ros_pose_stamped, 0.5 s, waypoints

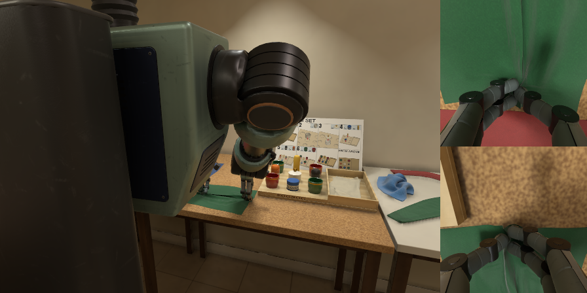R 623 -99 18, -2 1 -100, -100 8 2, 0, tips 0 -15 144, 12 1 145, -12 -2 145. L 638 102 19, 2 -1 -100, -100 7 -2, 0, tips 0 9 146, 12 -2 147, -12 -2 146. Base. Camera -313 -274 510, 92 28 -28, 29 -96 -2
right_pose: {position: {x: 0.6232, y: -0.0985, z: 0.0183}, orientation: {x: 0.678, y: -0.735, z: -0.008, w: 0.004}}
right_gripper: {position: 0.0000}
right_thumb: {thumb_x: 0.0000, thumb_y: -0.0152, thumb_z: 0.1441}
right_index: {index_x: 0.0115, index_y: 0.0011, index_z: 0.1446}
right_middle: {middle_x: -0.0115, middle_y: -0.0018, middle_z: 0.1454}
left_pose: {position: {x: 0.6378, y: 0.1022, z: 0.0192}, orientation: {x: -0.682, y: 0.731, z: -0.008, w: 0.003}}
left_gripper: {position: 0.0000}
left_thumb: {thumb_x: 0.0000, thumb_y: 0.0094, thumb_z: 0.1457}
left_index: {index_x: 0.0115, index_y: -0.0019, index_z: 0.1470}
left_middle: {middle_x: -0.0115, middle_y: -0.0022, middle_z: 0.1460}
base: {forward: 0.0000, left: 0.0000, turn_left: 0.000}

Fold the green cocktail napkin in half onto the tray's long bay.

right_pose: {position: {x: 0.6229, y: -0.0983, z: 0.0259}, orientation: {x: 0.678, y: -0.735, z: -0.008, w: 0.004}}
right_thumb: {thumb_x: 0.0000, thumb_y: -0.0122, thumb_z: 0.1430}
right_index: {index_x: 0.0115, index_y: 0.0010, index_z: 0.1445}
right_middle: {middle_x: -0.0115, middle_y: -0.0048, middle_z: 0.1435}
left_pose: {position: {x: 0.6384, y: 0.1019, z: 0.0260}, orientation: {x: -0.682, y: 0.731, z: -0.008, w: 0.003}}
left_thumb: {thumb_x: 0.0000, thumb_y: 0.0004, thumb_z: 0.1419}
left_index: {index_x: 0.0115, index_y: 0.0062, index_z: 0.1434}
left_middle: {middle_x: -0.0115, middle_y: 0.0030, middle_z: 0.1435}
